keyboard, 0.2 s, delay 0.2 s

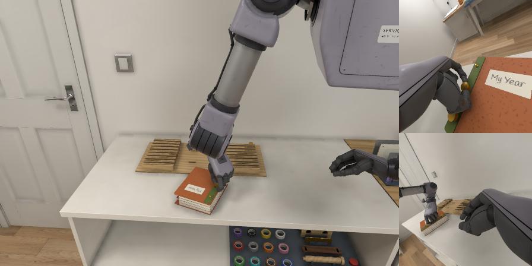R 418 496 686, -85 53 3, -8 -20 98, 4, tips 15 37 125, 21 57 125, 5 57 125, -12 57 122, -30 58 110. L 57 640 788, 0 100 0, -44 0 90, 7, tips 15 -30 108, 22 -59 110, 5 -45 62, -12 -43 56, -28 -40 51. Base. Camera 690, -1 46 89, 100 2 0

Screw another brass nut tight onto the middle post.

L> r2 q8 z2 thumb 0 1 0
